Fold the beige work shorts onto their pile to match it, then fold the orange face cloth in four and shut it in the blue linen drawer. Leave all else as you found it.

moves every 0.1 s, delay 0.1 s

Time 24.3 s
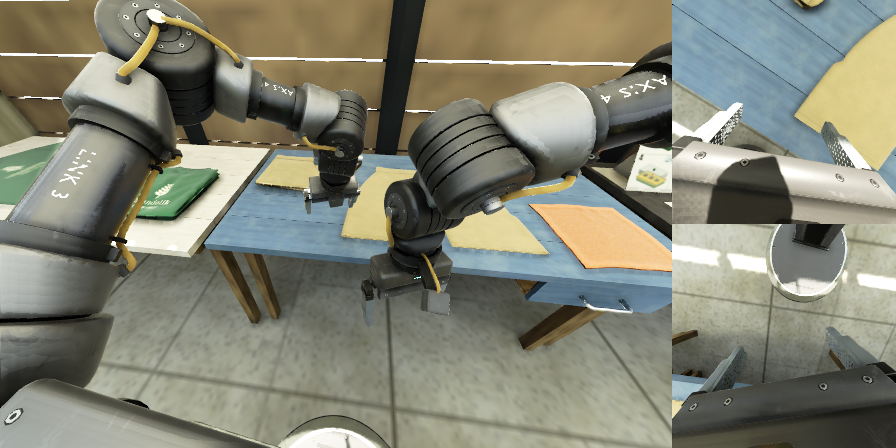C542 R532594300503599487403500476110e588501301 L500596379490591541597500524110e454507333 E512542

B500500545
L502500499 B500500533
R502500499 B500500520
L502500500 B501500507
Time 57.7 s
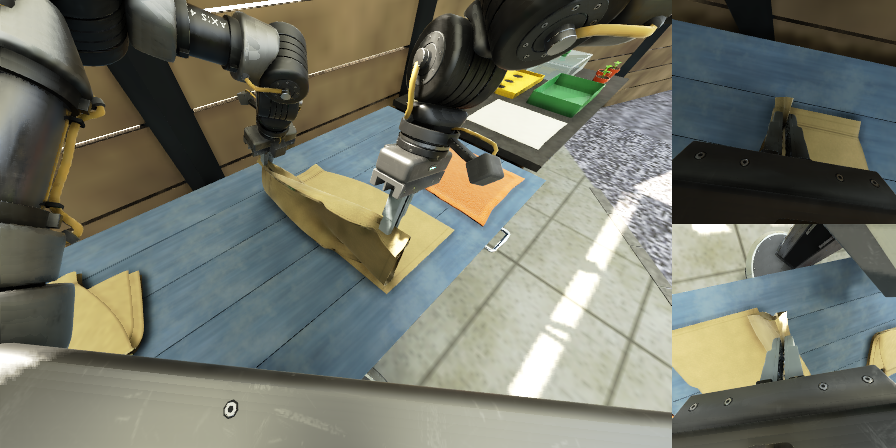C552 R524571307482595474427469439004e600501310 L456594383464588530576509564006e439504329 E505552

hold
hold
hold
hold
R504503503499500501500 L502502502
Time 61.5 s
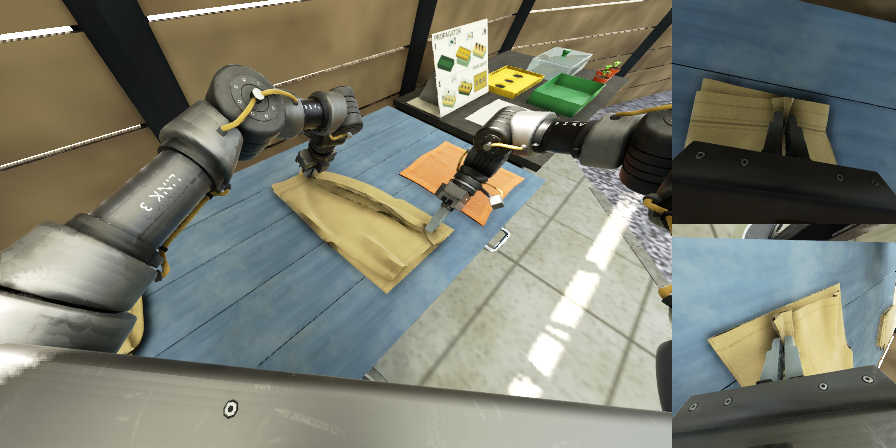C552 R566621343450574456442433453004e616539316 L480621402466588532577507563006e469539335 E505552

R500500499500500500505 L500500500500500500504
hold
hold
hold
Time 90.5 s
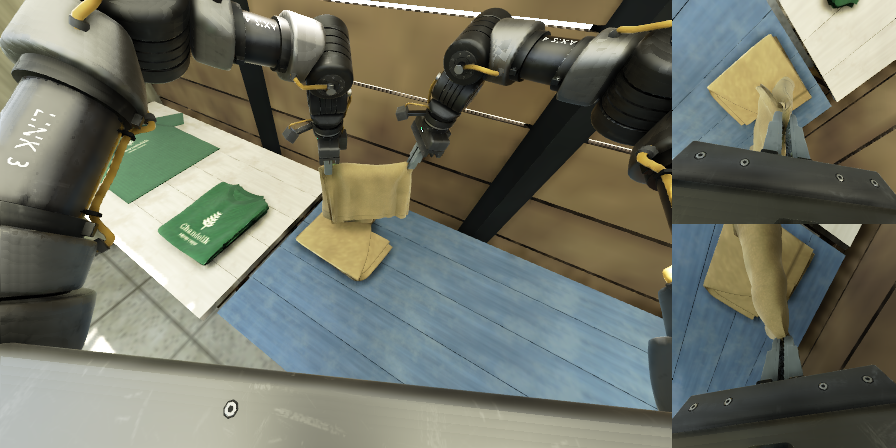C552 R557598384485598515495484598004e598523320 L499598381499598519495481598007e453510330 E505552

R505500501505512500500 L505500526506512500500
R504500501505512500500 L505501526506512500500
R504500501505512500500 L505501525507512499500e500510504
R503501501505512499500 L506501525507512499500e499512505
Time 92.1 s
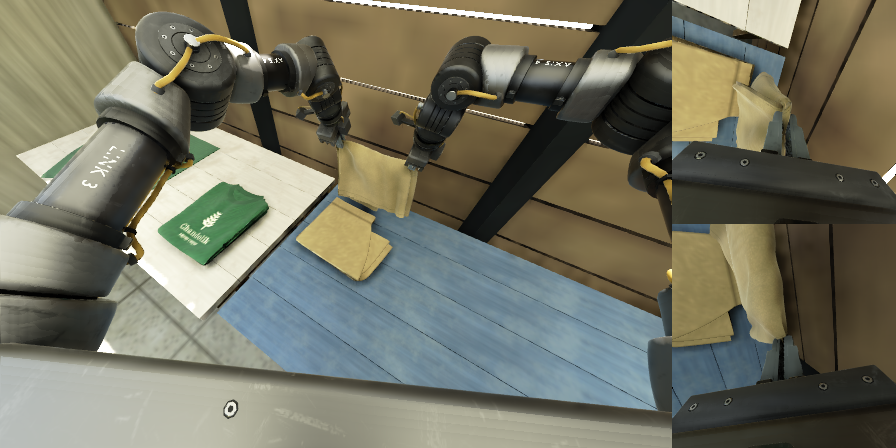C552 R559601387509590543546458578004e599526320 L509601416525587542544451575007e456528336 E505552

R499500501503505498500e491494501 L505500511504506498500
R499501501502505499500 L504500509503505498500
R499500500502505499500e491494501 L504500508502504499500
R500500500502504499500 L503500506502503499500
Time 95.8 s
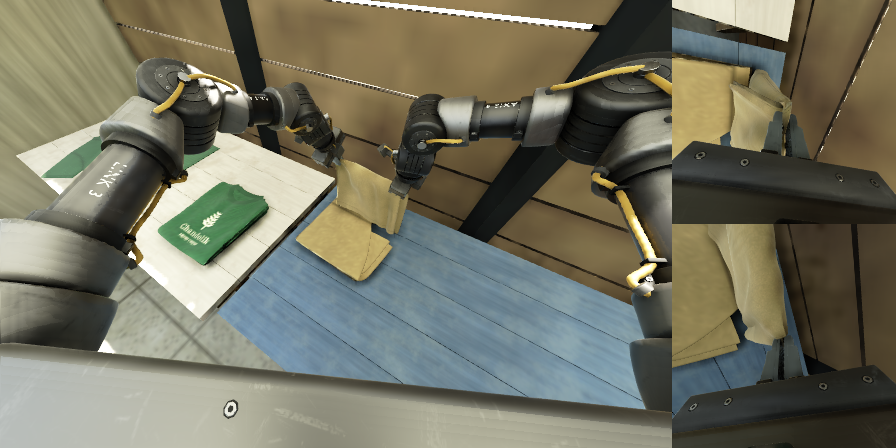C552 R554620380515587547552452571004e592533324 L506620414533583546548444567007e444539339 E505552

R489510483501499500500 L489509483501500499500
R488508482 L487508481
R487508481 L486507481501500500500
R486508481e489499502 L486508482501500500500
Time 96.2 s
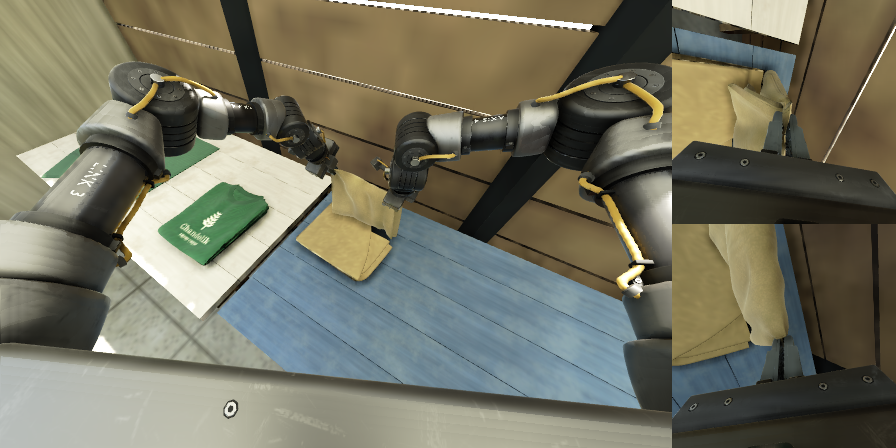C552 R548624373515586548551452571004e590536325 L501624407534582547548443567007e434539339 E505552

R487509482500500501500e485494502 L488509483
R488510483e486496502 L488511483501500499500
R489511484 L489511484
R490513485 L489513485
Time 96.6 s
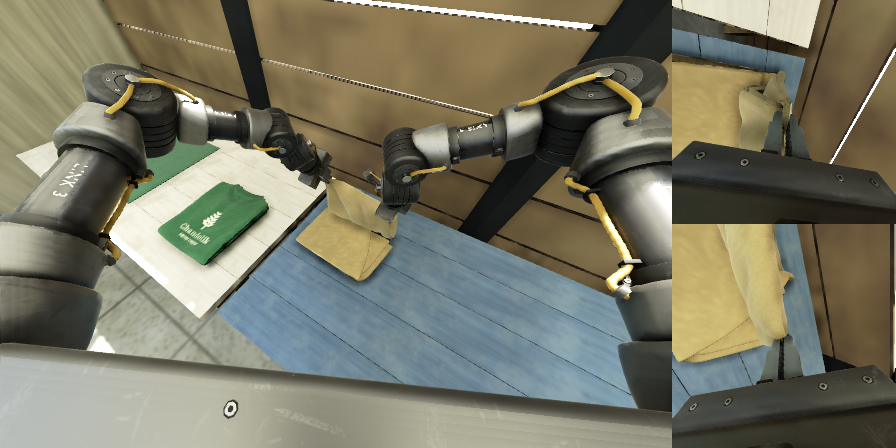C552 R544628366514587548551452571004e584535326 L496628400534581548547441566007e426540339 E505552

R490513485501500500500 L490513486501501500500e489504499
R491512486 L491513486
R492512487 L492512487
R492511488 L491512488501500500500
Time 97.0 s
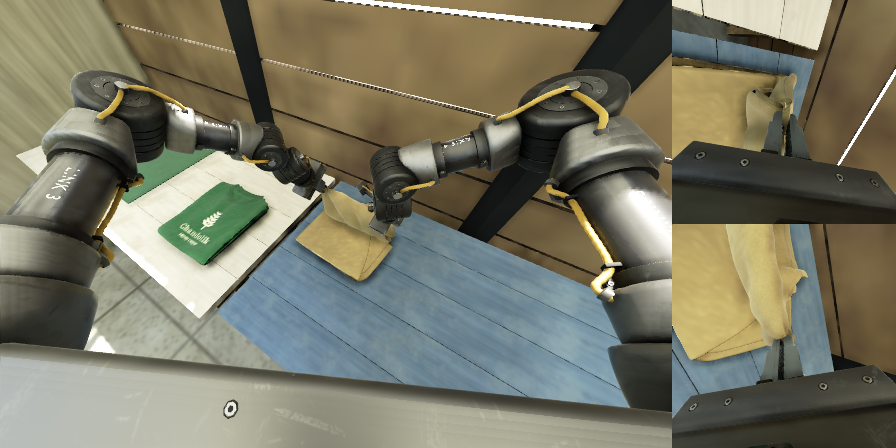C552 R540633360514586549551451571004e580539327 L492633394535581548547441565007e421542338 E505552

R493510489 L492511490501500499500
R493510490 L493509491
R494509491501500500500 L494509491e490509498
R495508492 L495508492501500500500e490512499
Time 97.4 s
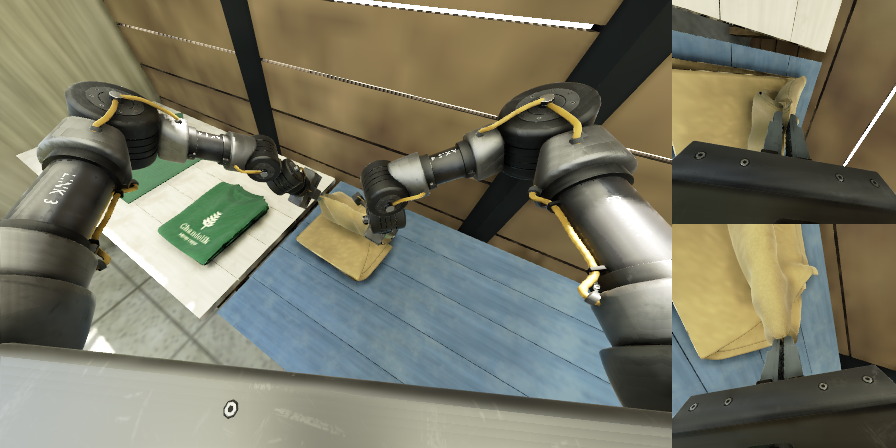C552 R537637356514586549551451571004e576542328 L490637390535580549547440565007e417545337 E505552

R496507493 L495507493e489512498
Le493508498
R499501498 L499501499
hold
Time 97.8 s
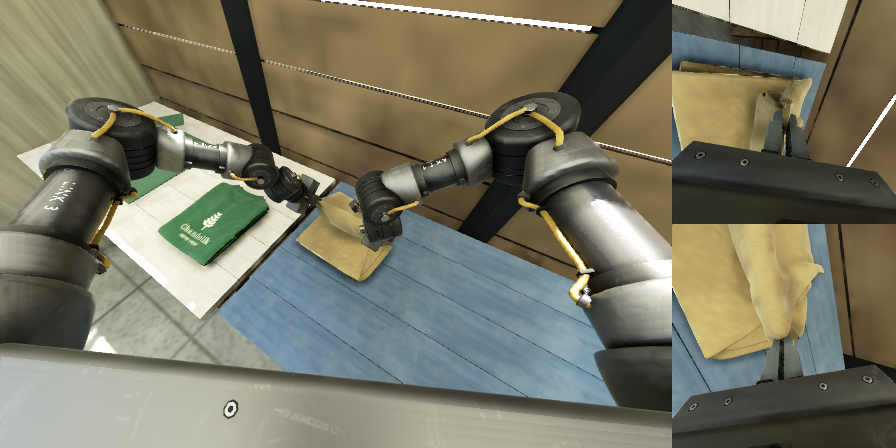C552 R536640355514586550551451571004e574545328 L488640389535580549546440565007e414550337 E505552

hold
hold
hold
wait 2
R499502498 L498502497
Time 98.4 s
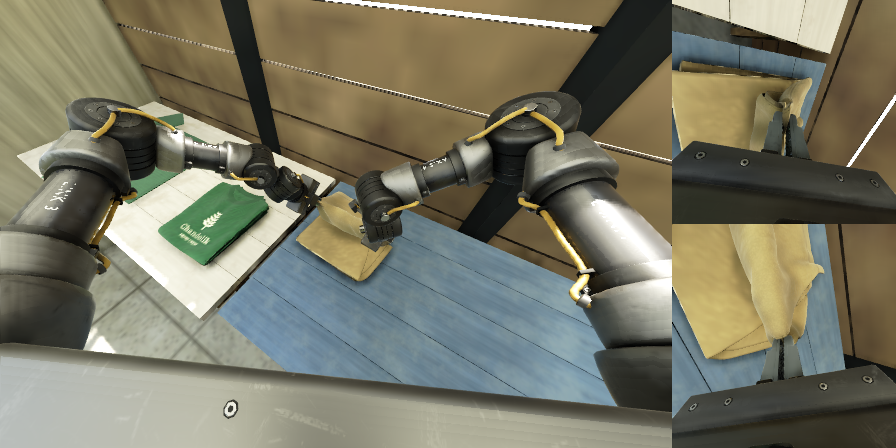C552 R536640355514586550551451571004e574544328 L488640389535580549546440565007e414550337 E505552

R497505495 L497505495
R495508493e492502499 L495508493
R494508492e488501500 L494508493
R494509491500500500500e484497500 L494509492501500499500
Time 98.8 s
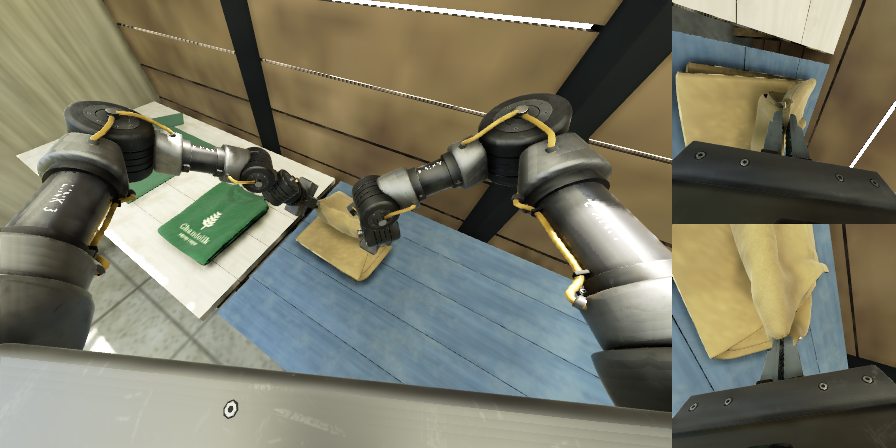C552 R534642352514586550551451571004e571545328 L487642386535580549546440565007e412551336 E505552

R494510491e485500500 L494509491
R494512490501500500500 L493513489
R494512489 L493512490501501500500
R493513489 L493513490501501500500
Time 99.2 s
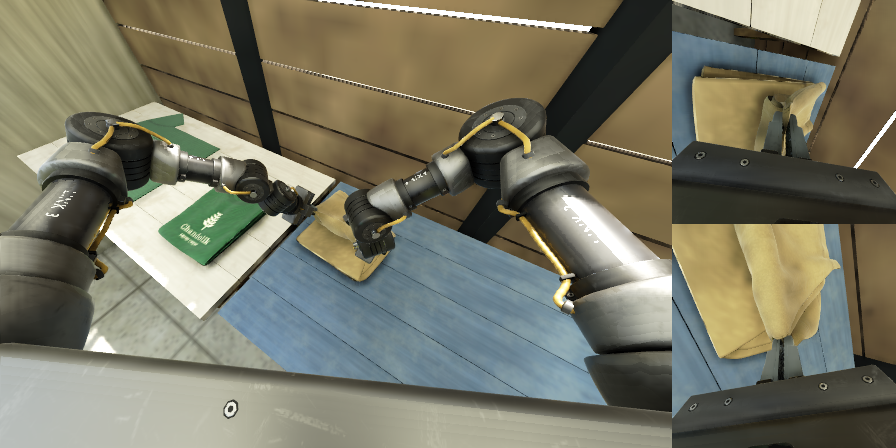C552 R531648348514585550551450570004e565548328 L484648383536579550546439564007e409555335 E505552

R492514489500499501500 L492513489
R492514488 L491514488501500500500
R492514488 L492514488501500499500e485520492
R492514488501500500500 L492514488
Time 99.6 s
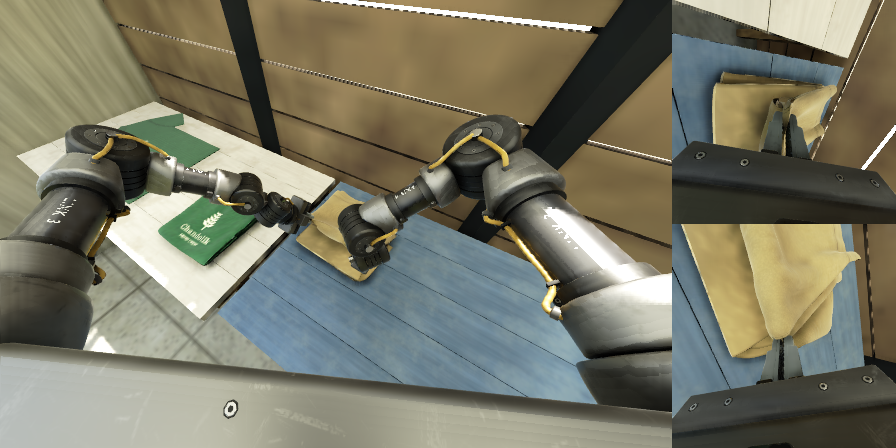C552 R528653344512585551551451571004e561554328 L481653378537578550546438563007e404561333 E505552

R493514489 L492514489501500499500
R493513489 L493513490
R493513489 L493514489501500500500
R493512490 L493512490
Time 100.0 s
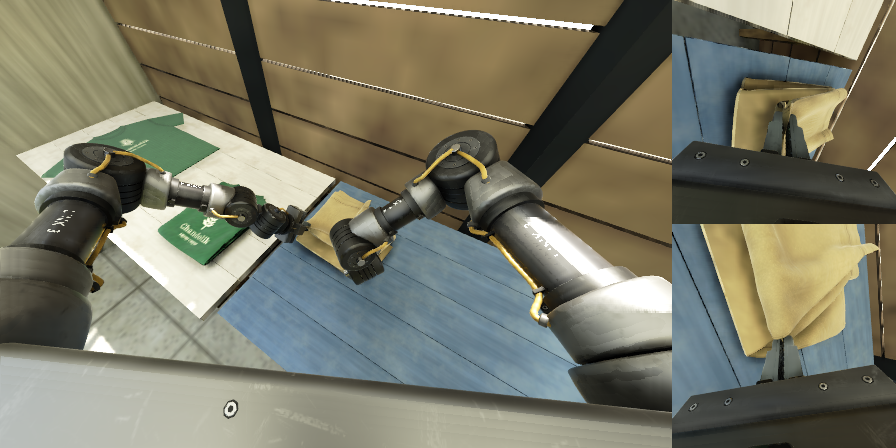C552 R525659340512585551551450570004e556559327 L478659374537577551545437563007e401566330 E505552

R494512491 L494512491
R495511491501500500500 L494510492501500500500
R495510492 L495510493
R495508493 L496508493
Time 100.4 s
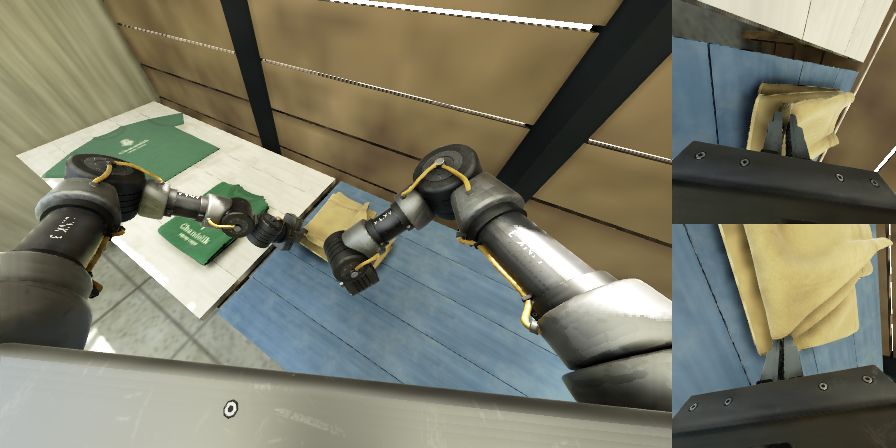C552 R523663336512585552550450570004e552564326 L475663371537577552545436563007e398570328 E505552

R497507494 L496507494
R498504496 L497505495e494508495
R499502498 L498504497e495506496
Le499502499
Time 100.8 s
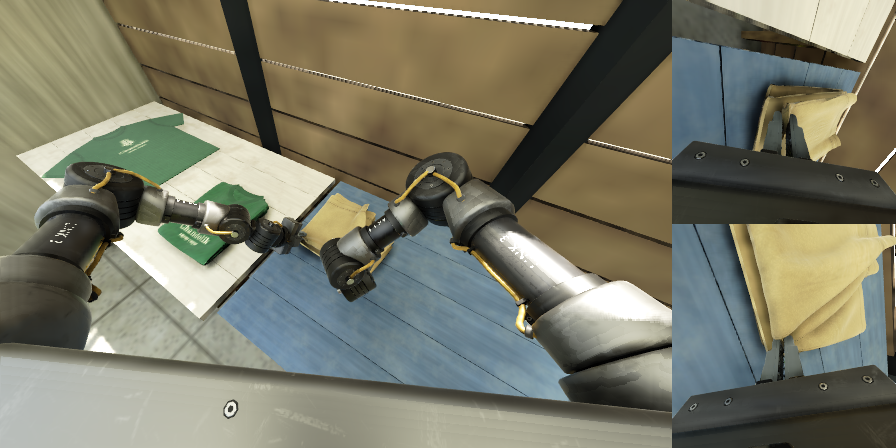C552 R522665335512584552551449570004e550566325 L475664369537576553545435562007e396572327 E505552

L499503499499500500500
hold
R500500499
R500500499499500501510 L499502498499500501510
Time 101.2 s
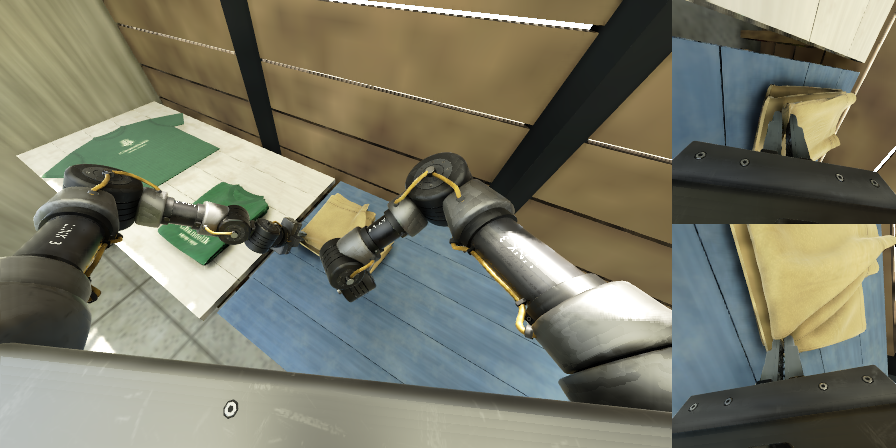C552 R522665335512584552551449570004e550566325 L475664370538576553544435562007e396572327 E505552

R500499499 L499501498499500501509
R500498500500500500520 L499499498499501501519
R500497500 L499497499
R500495500500500500512 L500494500500500500517
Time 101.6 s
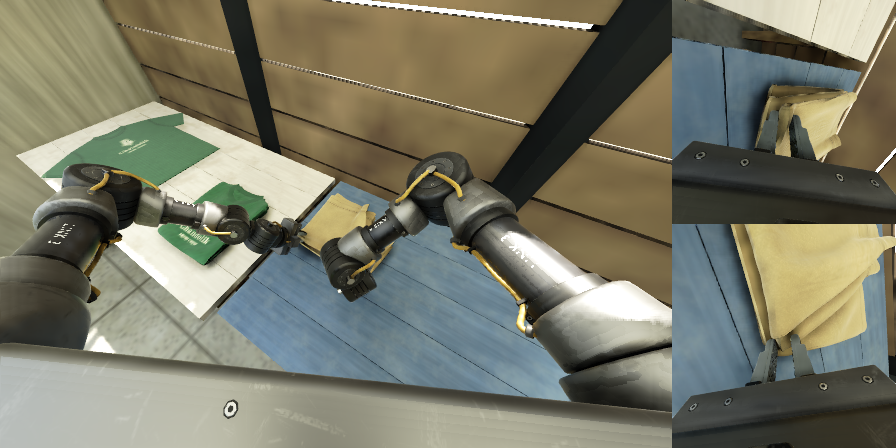C552 R522664335512584552551450570024e550566325 L474664369538577552545436562016e396572327 E505552

R500494499 L500493499
R500494498 L499493498500500500520
R498493495 L497492495
R497490492 L495490491
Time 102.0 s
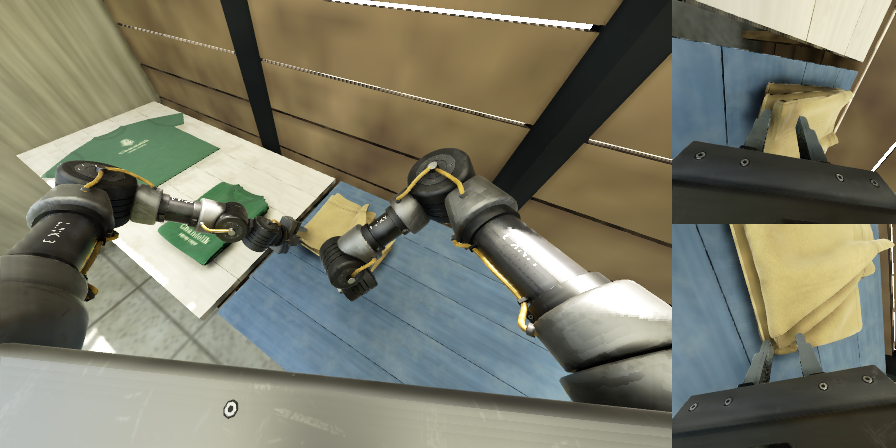C552 R521662334512585552551450570033e550564325 L474661368538576552545436562036e394570326 E505552

R497485490e488487499 L493486489
R498481489e483477499 L492482488
R501476490e483469499 L493478488
R503473492e485464499 L494476489499500500500
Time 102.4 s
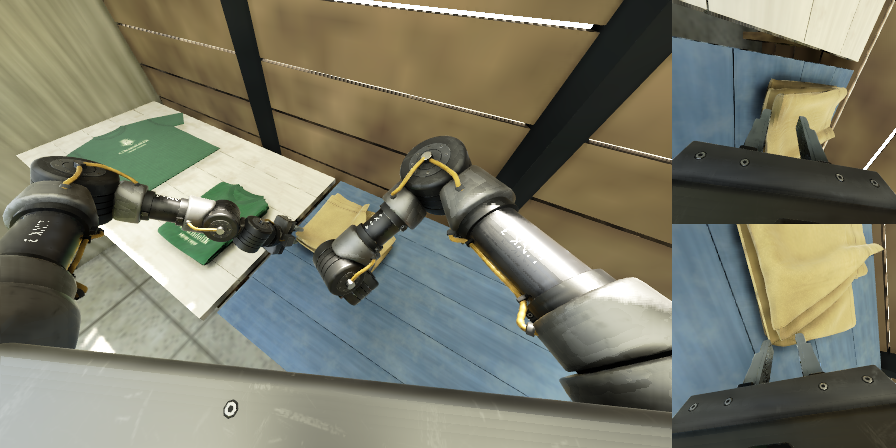C552 R521655330512585552551450570033e545556325 L471654363538576552545436562036e390565324 E505552

R506476494499501501500e494468500 L496478493497500501500
R508482495498501502500 L497482496496500503500
R510484496497501502500 L499483499494500505500e510473510
R513484497496502502500 L500482500493500505500e513470511
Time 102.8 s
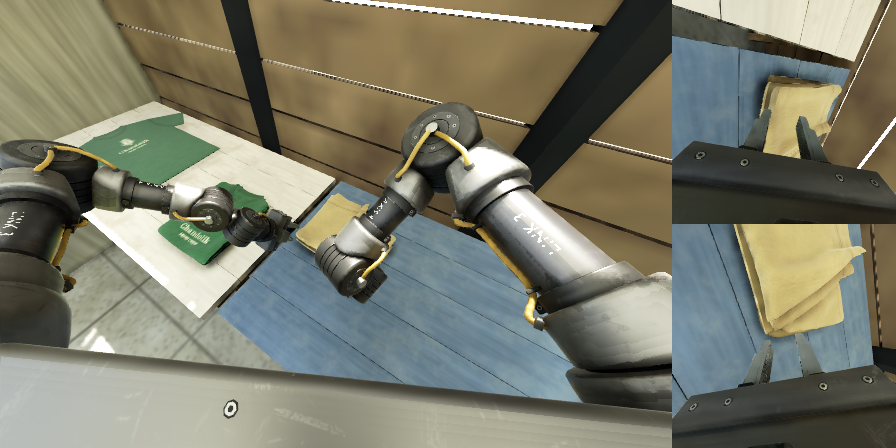C552 R524646328510586550552452571033e546545326 L469646361535580548547440565036e390556326 E505552

R517484497496502503500 L499482502493500505500
R521486497496502503500e527478503 L497483503492500506500
R524486498496502503500e533478503 L498481506492500506500
R527488499496502503500e541482503 L498482508492500506500
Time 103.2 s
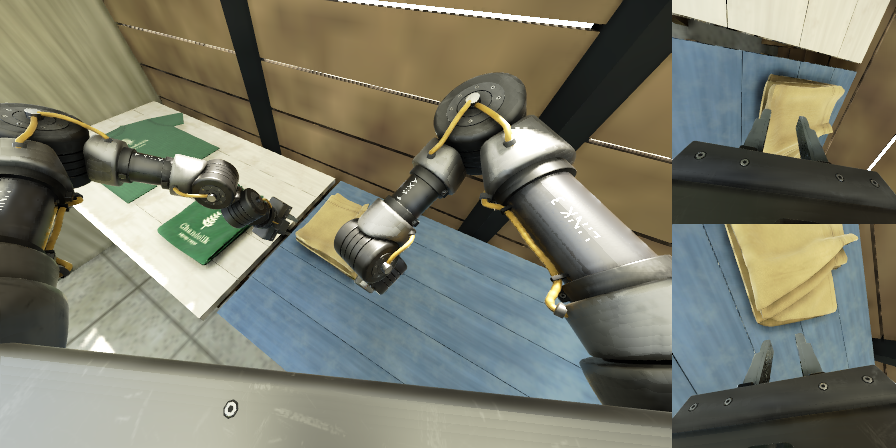C552 R530640327509589546556458571033e553539327 L468639362530586541551450570036e393547328 E505552

R530490500497502504500 L499483510493500506500
R531492501497502503500 L500485511493500505500
R530494501497501503500 L500487511494500505500
R527495501497501502500 L500489510494500504500
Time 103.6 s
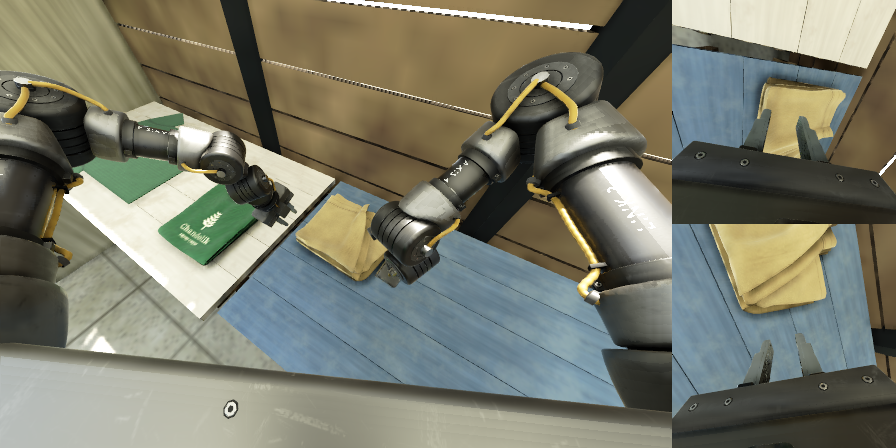C552 R544636327505591541560465572033e576533327 L468633367522593530555462575036e401537331 E505552

R517497500 L500493507
R506499500
hold
hold
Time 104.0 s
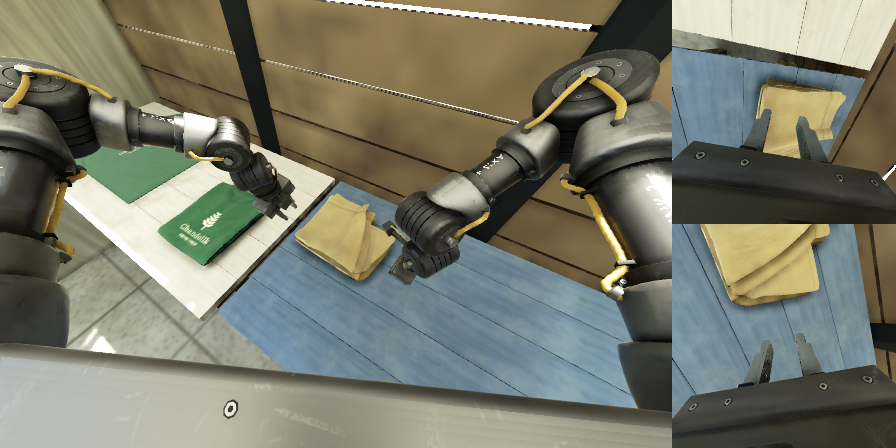C552 R548636327504592539560466572033e584533326 L468631369520594528555466576036e403535332 E505552

hold
hold
R502501500 L502500500
R502501501
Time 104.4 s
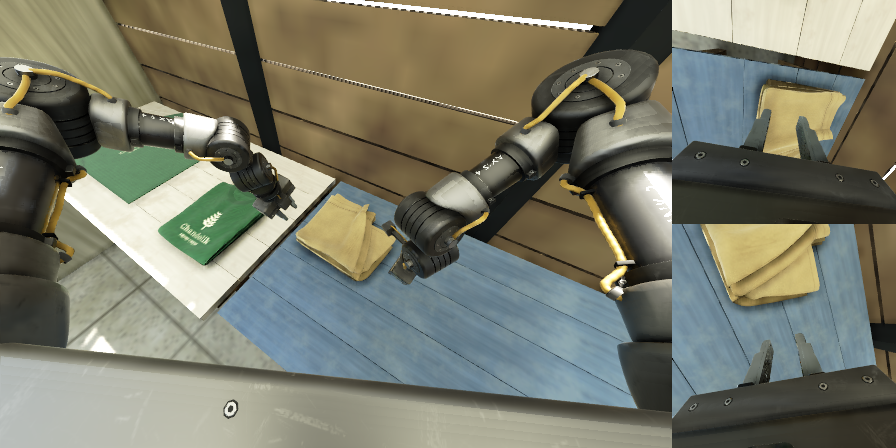C552 R548636327505592539560466572033e583533326 L468631369520594528555466576036e403535332 E505552

hold
L500500500
hold
hold
R491500516500500500493
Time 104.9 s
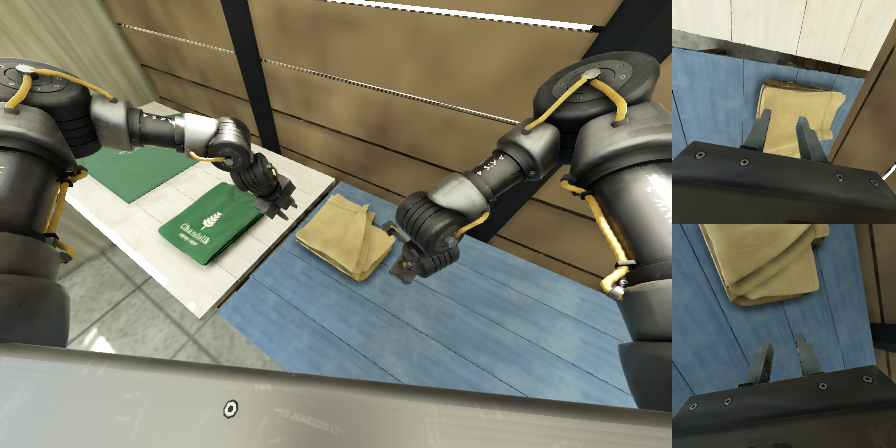C552 R548636327505592539560466572033e584533326 L468631369520594528555466576036e403535332 E505552

R481501533501500500485
R475502544e494501501
R473502548501500500484
R473502551
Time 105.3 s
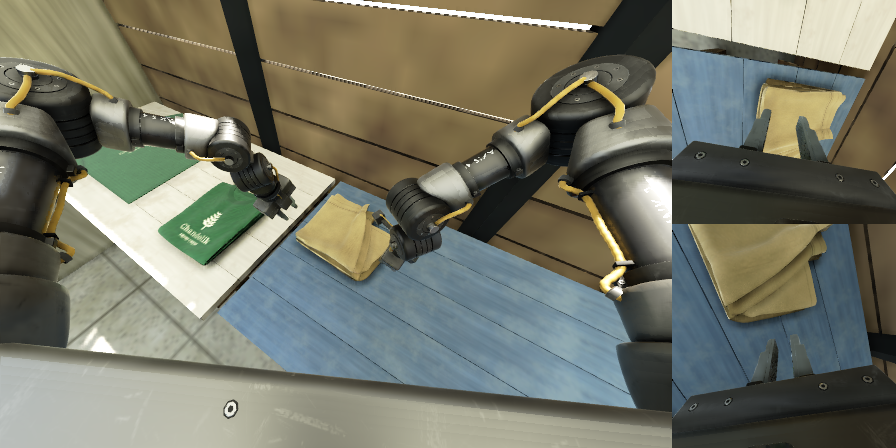C552 R541636341505592540561466572011e582534326 L468631369520594528555466576036e403535332 E505552

R473503551502500500491
R474504552e478511504
R475506551502501501500e476510503
R476506552502501501500
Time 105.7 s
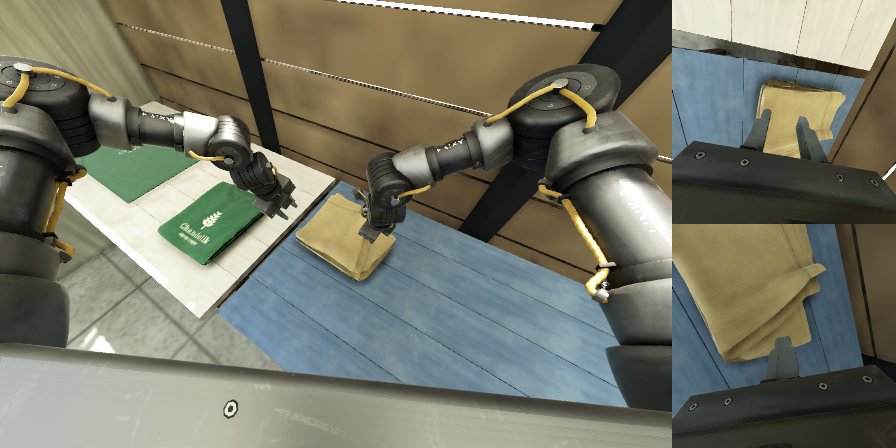C552 R530638362505591541561464571000e573538328 L468631369520594528555466576036e403535332 E505552

R479508549502500500500
R482508546502500500500
R485510543503500500500
R488510539e477526499 Le500501500
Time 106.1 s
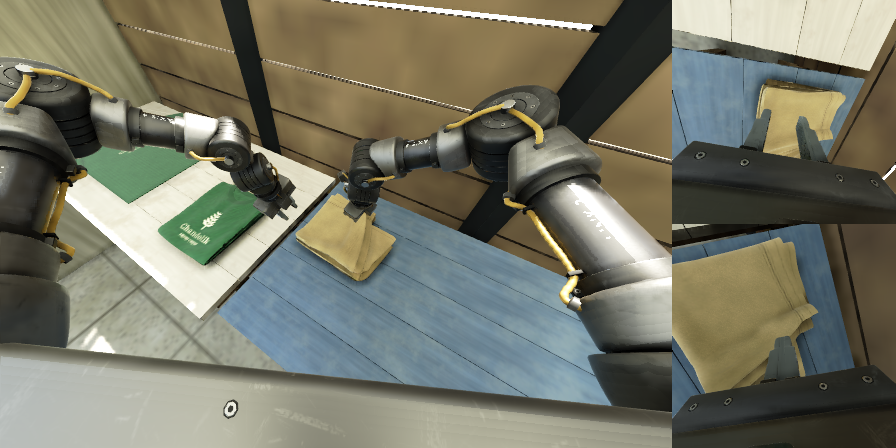C552 R522641382505590543562463570000e563546328 L468631369520594528555466576036e403535332 E505552

R490511536502500500500e477530498
R494512531502500500500e481530497 L500500500
R497512527e481528496
R500512522502500500500e483526496
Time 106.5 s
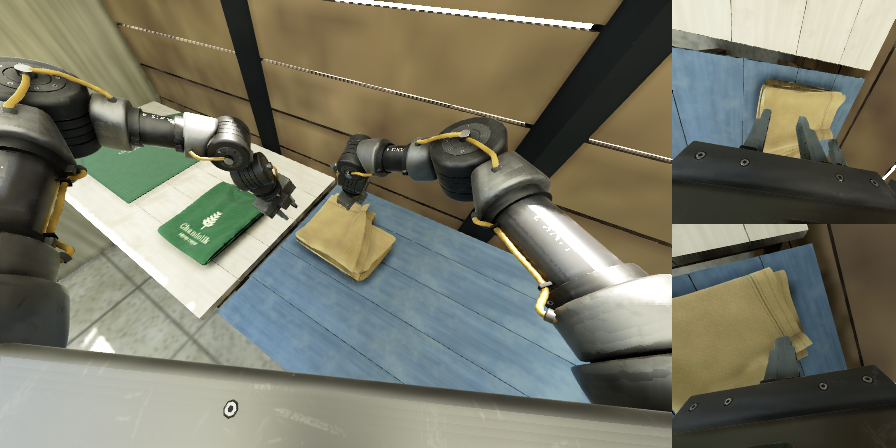C552 R518646396505589545561462569000e554557327 L468631369520594528555466576036e403535332 E505552

R502513518502501500500
R504513515
R505511512502500500500
R506510509502500500500
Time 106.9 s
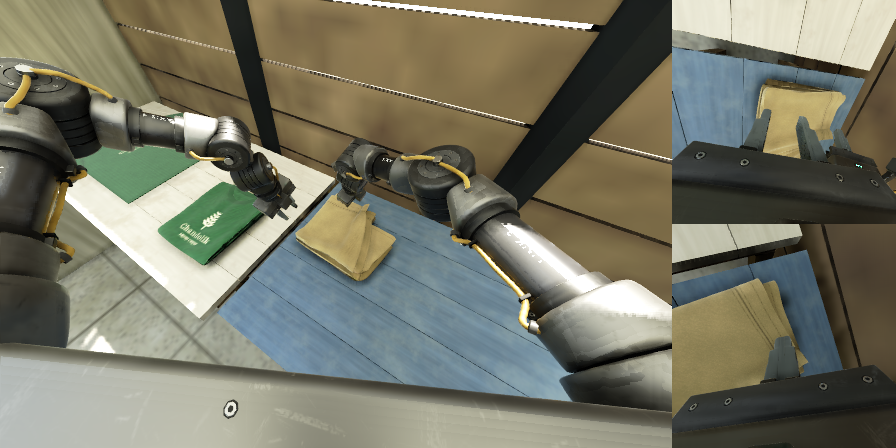C552 R519651403506588546562460568000e548565325 L468631369520594528555466576036e403535332 E505552

R508510506
R511512500
R515513495
R516511493
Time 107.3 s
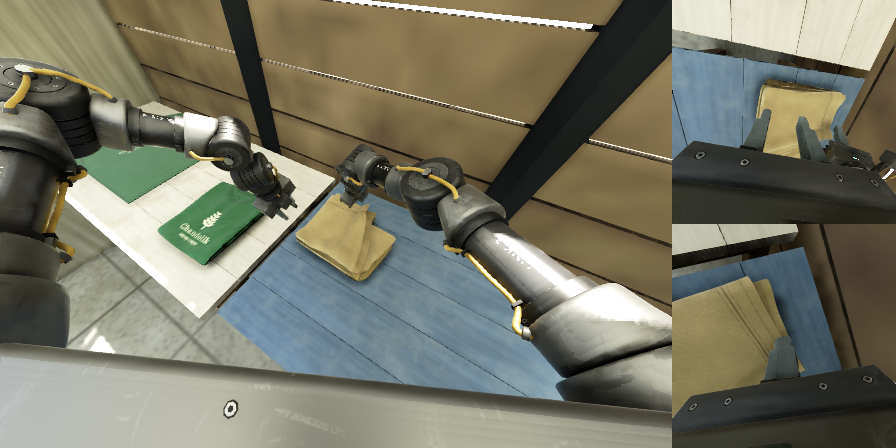C552 R523655405506588548562459567000e551569325 L468631369520594528555466576036e403535332 E505552

R514509492
R512507492
R512507493
R511507493
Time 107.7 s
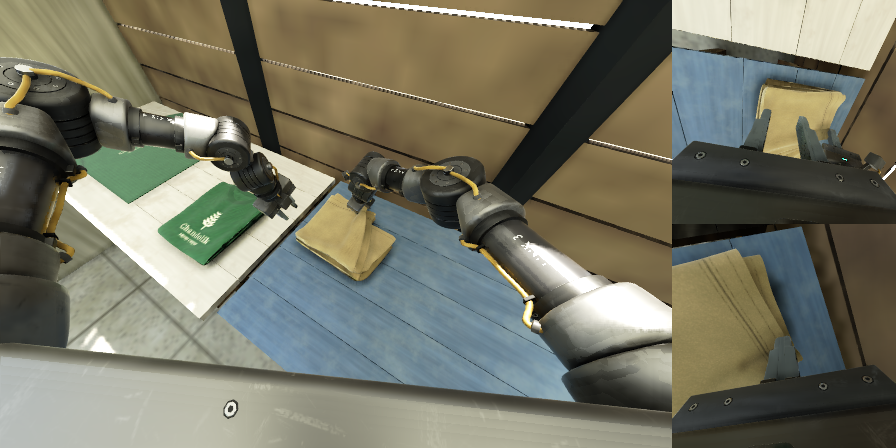C552 R528659402506588548562459567000e559569326 L468631369520594528555466576036e403535332 E505552

R511508492
R511508493
R511507493
R510507493
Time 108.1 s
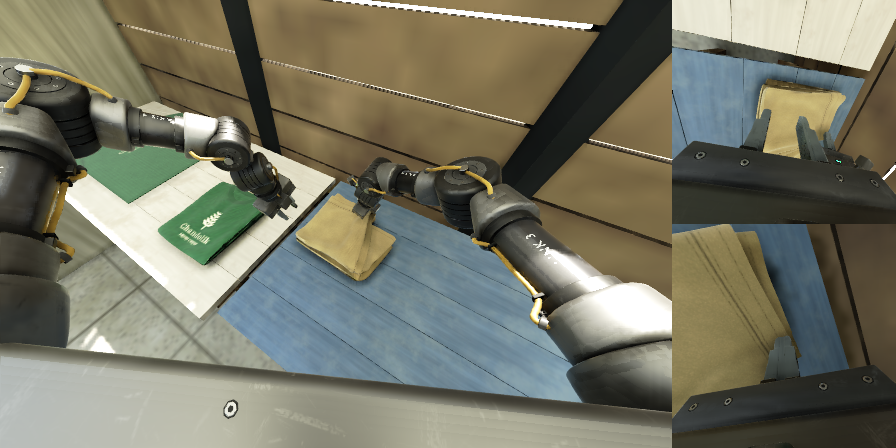C552 R533662399506588548562459567000e566569326 L468631369520594528555466576036e403535332 E505552

R509507493
R508507494
R507507494
R507506495
